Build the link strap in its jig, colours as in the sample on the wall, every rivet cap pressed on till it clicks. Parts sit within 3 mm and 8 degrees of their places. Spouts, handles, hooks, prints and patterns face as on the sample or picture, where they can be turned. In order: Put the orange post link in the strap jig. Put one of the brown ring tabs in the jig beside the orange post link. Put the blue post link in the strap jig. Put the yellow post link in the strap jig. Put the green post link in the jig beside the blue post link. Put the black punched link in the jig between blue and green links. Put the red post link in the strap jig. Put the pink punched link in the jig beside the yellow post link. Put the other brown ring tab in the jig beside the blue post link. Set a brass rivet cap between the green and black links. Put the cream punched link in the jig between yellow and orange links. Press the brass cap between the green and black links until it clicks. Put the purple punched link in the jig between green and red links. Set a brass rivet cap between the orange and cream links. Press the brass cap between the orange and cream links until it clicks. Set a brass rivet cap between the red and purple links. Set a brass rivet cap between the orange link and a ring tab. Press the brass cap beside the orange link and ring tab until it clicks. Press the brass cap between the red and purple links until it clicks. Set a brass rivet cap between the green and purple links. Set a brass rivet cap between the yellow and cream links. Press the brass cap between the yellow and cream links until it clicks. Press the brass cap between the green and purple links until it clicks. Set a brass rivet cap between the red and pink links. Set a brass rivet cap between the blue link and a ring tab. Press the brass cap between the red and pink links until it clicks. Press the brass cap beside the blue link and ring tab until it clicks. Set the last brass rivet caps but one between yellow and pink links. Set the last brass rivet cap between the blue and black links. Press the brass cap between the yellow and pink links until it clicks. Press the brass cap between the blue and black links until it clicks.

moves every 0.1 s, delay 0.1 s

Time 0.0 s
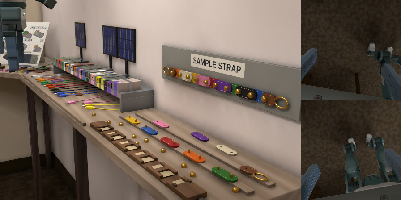C514 R452515357500600499523499403110e468472285 L424534461501600500523500403110e348486454

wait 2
B502503501
B504506502
B505509503
B507512504
B508515505
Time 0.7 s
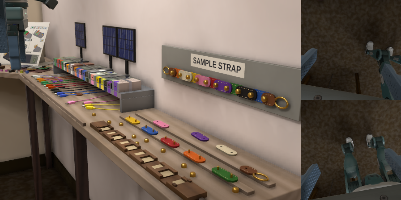C514 R453515361500600499523499403110e469472288 L424534464501600500523500403110e348486456

B510518506
B512520507
B514523508
B515525509
B516528510
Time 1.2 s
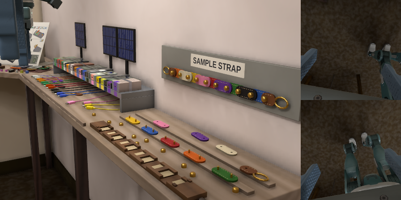C514 R455515374500600500526499403110e473472301 L424534477501600500526500403110e349486466

B517530510
B518532511
B519534511
B520536512
B521537513
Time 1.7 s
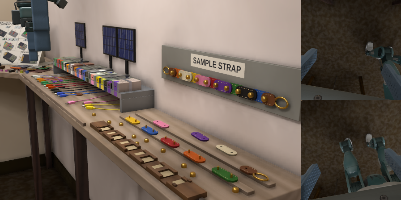C514 R458515396500600500530499404110e479472322 L423534497501600500529500404110e348486483

B522538513
B523539513
B523540514
B523541514
B523542514
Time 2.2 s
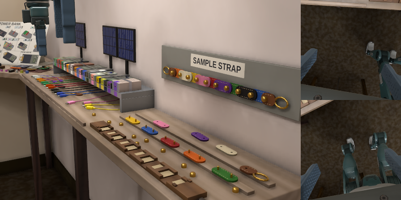C514 R461515423500600500534499406110e485472350 L420534522501600500534500406110e347486504

B524542514
B524542515
B524541514
B523541514
B523540514
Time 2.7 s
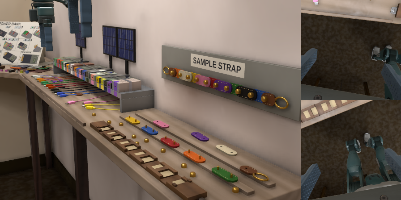C514 R462515451500600499539499408110e490472380 L417534548501600500539500408110e344486527

B522540514
B522539513
B521537512
B520535512
B519534512
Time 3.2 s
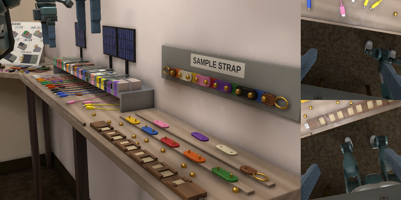C514 R462515480500600499544499410110e494472413 L412534575501600500544500410110e340486551

B519532511
B518530510
B516528510
B514526509
B513523508
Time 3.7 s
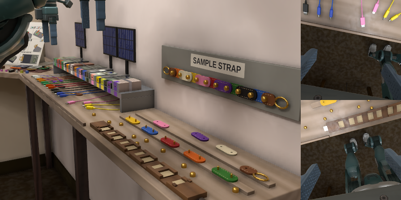C514 R461515501500600500547499412110e495472435 L407534593501600500547500412110e336486567

B512520507
B511518506
B509515505
B507512504
B505509503
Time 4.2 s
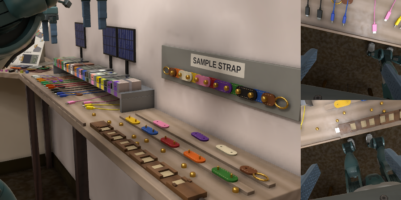C514 R460515512501600499549499413110e496472446 L405534603501600500549500413110e334486575

B503506502
B502503501
hold
hold
hold
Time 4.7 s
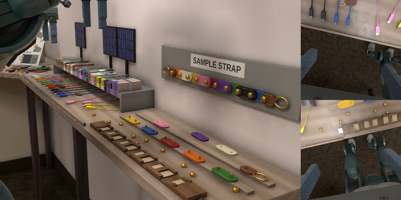C514 R460515515501600500549499413110e496472450 L404534606501600500549500413110e334486578

hold
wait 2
L500502501500503500500
L500506502499507500500
L501510503499512499500e499507501
L502513504499517499500e500510502
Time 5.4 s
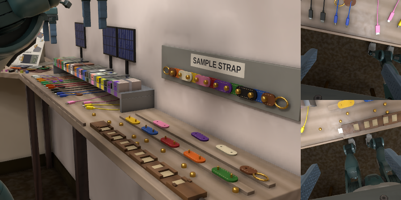C514 R460515514501600500549499413110e496472450 L404536606501600500543499410110e334487578

L503515504499522498500e502511503
L503519505499526499500e503513504
L505520505499529499500e504515505
L506522504500532499500e506514506
L508522504500534498500e506512505
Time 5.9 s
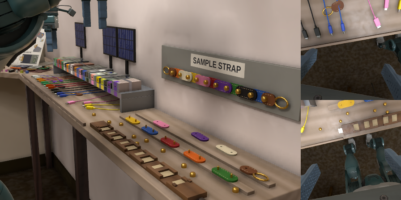C514 R460515515501600500549499413110e496472450 L406545608503600497500497400110e336494580

L509521504500535498500e508510506
L509520504501535499500e509509507
L509518504502534500500e510508506
L509517504502532500500
L508514504502529501500
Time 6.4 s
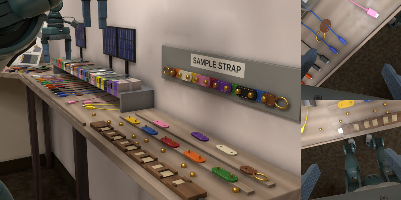C514 R460515515501600500549499413110e496472450 L411555610502600497441499419110e340499583

L507511503501526501500
L505509503501521501500
L504506502501515500500e504500502
L502503502501510500500e501498501
L501501501
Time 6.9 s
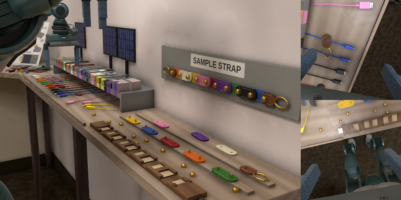C514 R460515515501600500549499413110e496472450 L414560612500600499415500447110e343500585

hold
hold
hold
hold
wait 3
R505505495500504500500 L493504496
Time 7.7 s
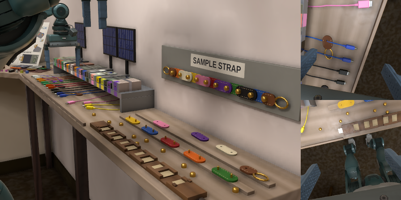C514 R460515515500600500549499413110e496472450 L414560612500600500414500449110e344500585

R512512489500508500460 L487511492500500500460
R521520482500514500460 L484519490501500500460
R528527476500519500460 L488525492501500500460
R535535469500525500460 L502530501500500500460
R540540464500528500460 L518531511500500500460
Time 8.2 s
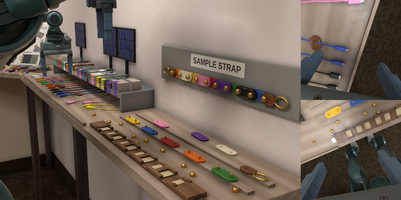C514 R470524506501600500528500404083e501475441 L408569609500600501414500449088e339498582

R544542462500529501462 L529528517500500500460
R544543461500529501500 L530522517500500501466
R543543461499529500500e507519453 L521512511
R543543461499530499500e503517455 L510504505
R543542461500530500500 L502500502
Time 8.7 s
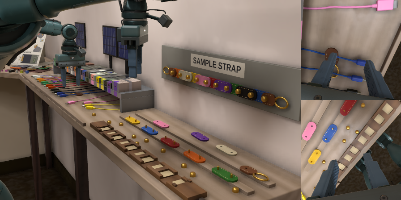C514 R492546486500600500475500403041e509487416 L420580616499600500414499449043e352508587

R543542461500530500500
R544542461500529500500
R544542462499529499500
R540539465499527499500
R534534470500524499500
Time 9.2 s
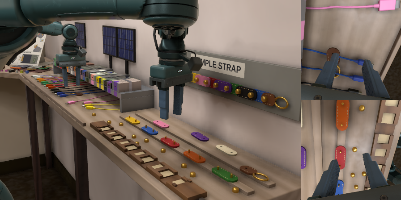C514 R515568466499600500429499430041e507498395 L421580616500600500414500449040e353509588

R527525477500518499500
R519518483500513500500
R510510491500507500500
R504504496
R501500499500501499500
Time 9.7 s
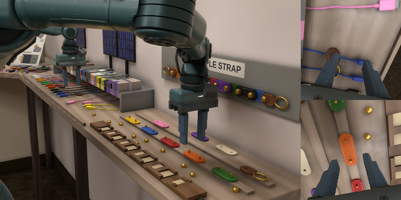C514 R526579457499600500413500450041e505503388 L421580616500600500414500449040e353508588

hold
R500500500500500500500
hold
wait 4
L500501500
hold
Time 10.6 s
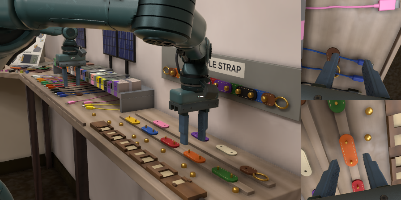C514 R526579457500600500413500450041e505503388 L421580616500600500414500449040e353508588

hold
hold
R501505500e501497502 L501505501500498500510
R501510500e501500503 L502510503500495500500
R502514500 L504516504500493500500
R502517500 L504518505500492500500
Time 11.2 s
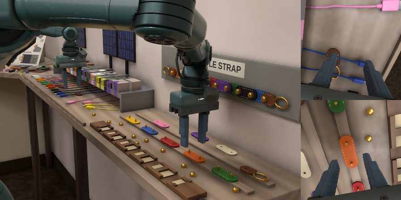C514 R526581457500600500413500450041e506503389 L421582616500600500416500446050e354510588

R502518500 L503518503500494500500
R501514500 L502514502
R500508500 L501509501501499500500
R500503500 L500505500
hold
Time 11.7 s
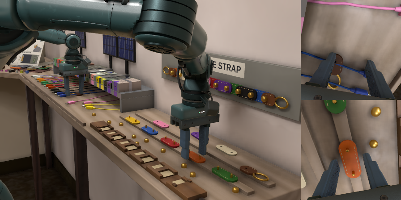C514 R527588457500600500413500450041e506506390 L422590618499600501421500439050e357513588

hold
hold
R500501499 L500500500
R501501499500501500479 L500501500499500499500
R501501499
hold
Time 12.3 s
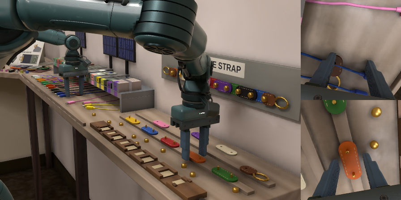C514 R527588457500600500413500451036e506506390 L423590618500600500421500439050e357513588

hold
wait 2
R500499500 L500500499
R500492500 L498500497500501500500
R499483501 L496500494500504500500
R494479505 L493500489500507500500
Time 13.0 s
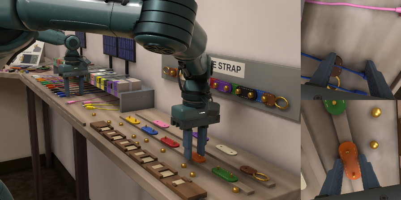C514 R527587457500600500413500451027e506506390 L422590617500600500421500439050e356513588

R487482511 L490501486500509500500
R476490520 L490501486500509500500
R465497529 L491500488500508500500
R455501538e508502531 L494500492500505500500
R448502544e508503541 L497497497
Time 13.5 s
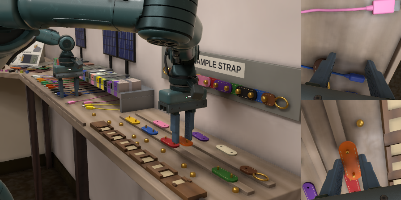C514 R518580464500600500413500451027e507504393 L418590611501600500413501451050e351509587

R444502547e507504548 L502490503
R442502547e504505553 L505483508499498500490
R443502547 L509482513499496500500
R444501546 L511484516500495500500
R450502541501500501500 L507493511500496501500
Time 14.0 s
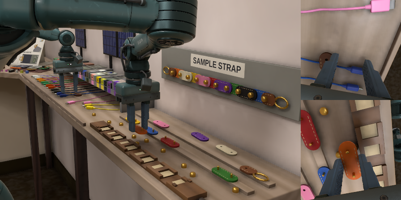C514 R489581488500600499413500451027e510506419 L419585613501600500413500450040e351509587

R458501534 L503497506
R470500525
R480501517
R490501509
R496500503500499500500
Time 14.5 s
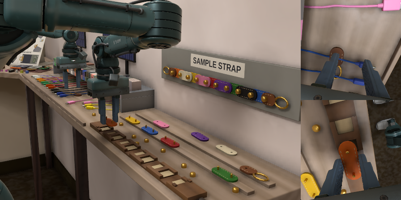C514 R470582504500600500413500451027e505510440 L421583616500600500415500447040e354510588

hold
hold
R501505499499500501500 L498503507500500500510
R501509499497500502500 L496507515500501500500
R501512499496500503500 L495511522500502499500
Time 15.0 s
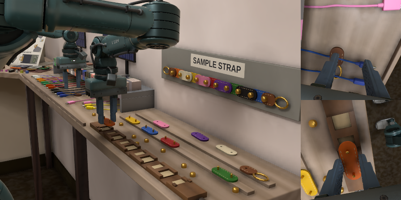C514 R469583505500600500413499450027e504511441 L421583617500600500415500447045e354510588

R501511499496500503500 L495513525500503499500
R501509499 L495514519
R500506499499500500500 L497514511
R500504501 L499511504
R501502502 L500506501
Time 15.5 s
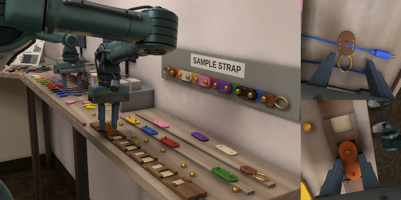C514 R469588504496600494413494451027e503514442 L418590627501600500413500450050e357513588

R502502504 L498503498501502500500
L496501495500503500500
R502502503502500498500 L493500493500504501500
R501502502504500497500 L492500491500505500500
R501501501505500497500 L493501492500505500500
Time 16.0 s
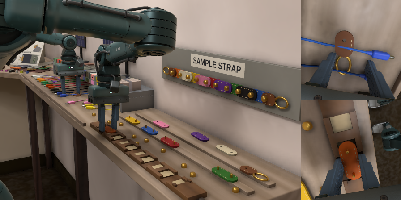C514 R469588505497600494413494451027e503514443 L417591625500600500412500453050e356513588

R500501500504500497500 L494499495500503500500
L497496497
L500491499
L504487498500498500500
L508486494500496500490
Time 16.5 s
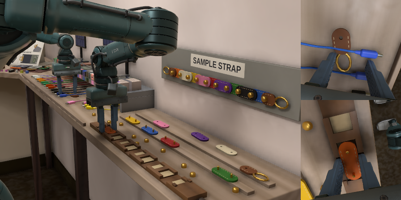C514 R469589505501600499413500451027e504514442 L414590623500600500409500458050e352510587

L513487487500492500500
L516489482500489500500
R500500499 L513493485500491500500
L507496492499495500500
L502498497
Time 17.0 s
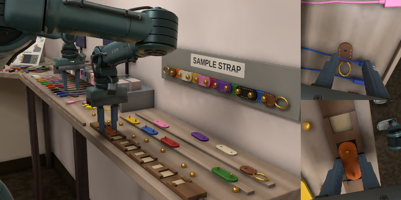C514 R469589505500600499413500451027e504514442 L420583617500600501416501446040e353510587

L500499499500499500500
L500500500
hold
R500500500500500500510
R500500500500500500506
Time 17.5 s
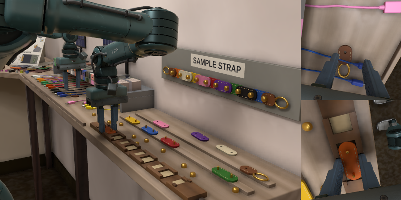C514 R469589505500600499413500451027e504514442 L421583616500600500417500444040e353510587

hold
hold
R501499500
R502492500 L498502498500497500500
R504485500 L496504497500494500500
R514484500 L496504497500495500500
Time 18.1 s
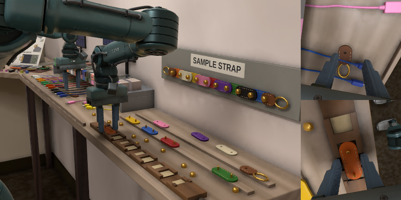C514 R470587505500600499413500451033e504512441 L420583615500600500419500442040e352510587

R526487500500500500507 L497503498500497500500
R541491499
R550494499
R551496498
R546496498
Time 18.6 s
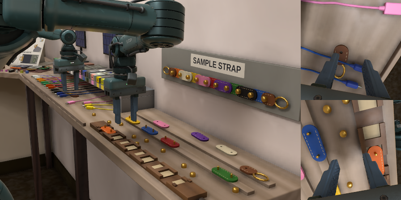C514 R485581504500600499413500451040e507509435 L419585615500600500421500439040e352510587

R533497499
R520498500
R508499500
R502500500
hold
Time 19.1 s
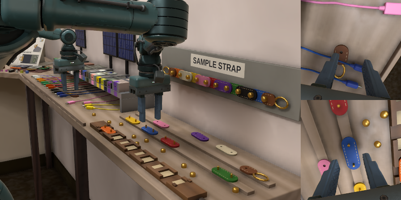C514 R500580504500600500413500451040e508508431 L419584615500600500421500439040e352510587

hold
R499504500 L503503501
R499509500 L505507502
R499514501 L508510504
R500516501 L508511505e510505502
R499515500 L506512503
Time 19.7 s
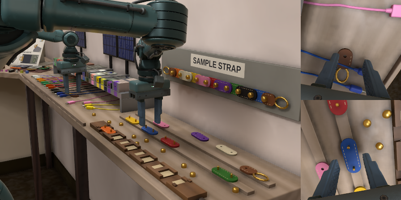C514 R500584504500600500413500451040e507509432 L422587616500600500421500439040e354512588

R499513500 L503512502
R500508500501500500500 L501510500
L500506500
hold
hold
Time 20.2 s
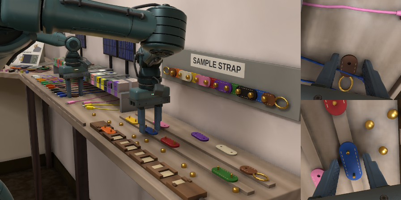C514 R500589504500600500413500451040e507512432 L423592617501600501421501439040e357513588

hold
R500500500 L500501500
R500500500500500500480 L500500500500500501487
hold
hold
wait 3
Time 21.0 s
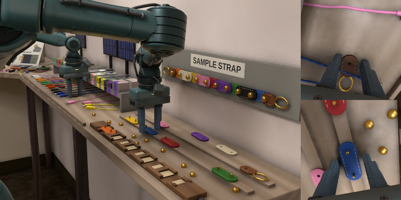C514 R500589504500600500413500451032e507512432 L423592617500600501421500439028e357514588

hold
hold
R500499500 L500500499
R500492500 L502500496500501500500
R500484500e502488500 L505500491500503500500
R500480500 L509500485500506500500
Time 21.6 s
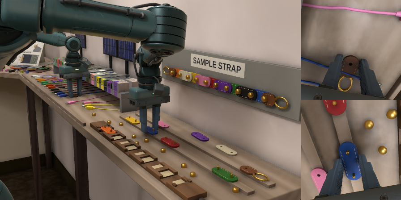C514 R500587504500600500413500451027e507512432 L423592616500600501421500439028e357514588

R500481500 L512499480500507500500
R500488500 L512497479499507500500
L510494480499506500500
L506486484500504500500
L503479487500502500500
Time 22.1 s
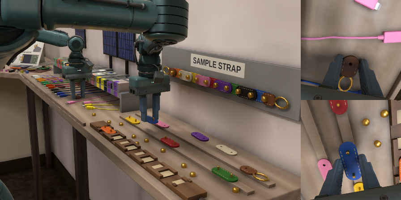C514 R500580504500600500413500451027e508507431 L429590607500600500414500448028e359514588

L501482493
L500490497
L500496499
hold
hold
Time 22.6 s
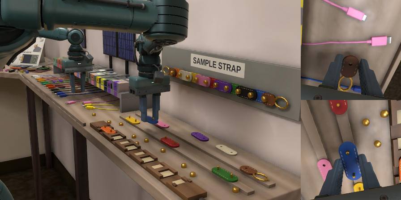C514 R500580504500600500413500451027e508507432 L429583603500600500413500450028e357512588

hold
R501498496500505500500 L503501492
R501496492500511500500 L507501482
R503493486500518500500 L513500468
R503492481500524500500 L517499458
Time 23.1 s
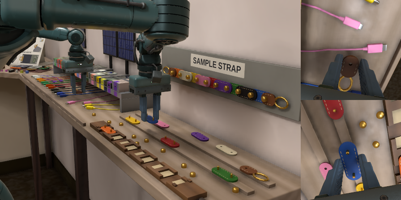C514 R500579501500600500407500464027e508506428 L432583596500600500414500450028e359513588

R504493475500530500500 L522500446500501500500
R505495471500535501500 L525500437e526513502
R506498469500537501500 L527500433
R506500469499537500500 L528499433
R505501470499537500500 L527500433
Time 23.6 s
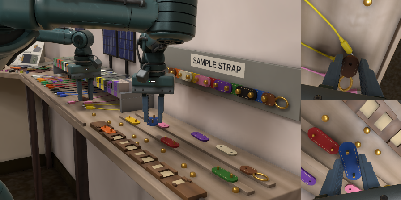C514 R503577486500600500403500524027e510505413 L445583564500600500413500451028e374522588

R505501470499537500500e498498471 L527499433
R505501469500537500500e497497470 L527499433
R505501469500537500500 L527500433
R505502469500538500500 L526500435
R505500470499538500500 L525499439
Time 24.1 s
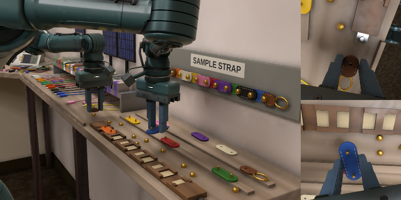C514 R505577472500600500434500575027e509505400 L457583532500600500413500451028e396532582

R505501469499537501500 L521500448
R505501469500537500500 L517500459
R505501469500537500500 L511499473
R505501470500537500500e488497471 L507499484500500499500
R505501470499537500500e488495473 L503500494
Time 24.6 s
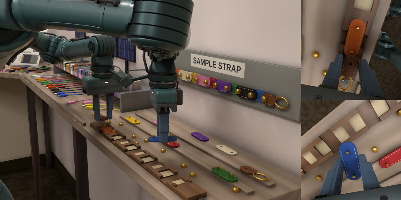C514 R508578454500600500502500600027e502505381 L466582510500600500413500450028e417538567

R505501470499537500500
R505501469499537500500
R505502469500537500500
R505505470500536500500
R505507473500534500500
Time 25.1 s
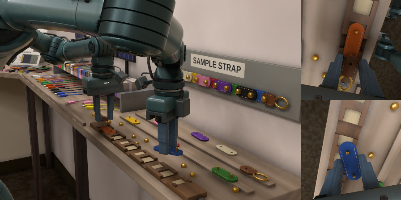C514 R510579440500600500558500581027e496504370 L466583509500600500413500450028e418538566

R504509477499529500500
R503509482499522500500
R502506489500514500500
R501503494500507500500
R500501498500503500500
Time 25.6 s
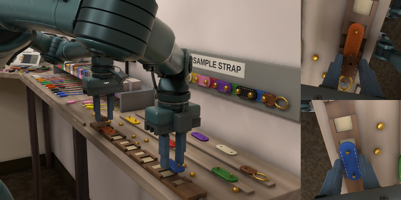C514 R512582431500600500586500551027e490505363 L466583509500600500413500450028e418538566

hold
R500500500
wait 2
R500505499499500501500 L501503499
R500510499498500502500 L502506497501501500500
R500513498497500503500 L503508497
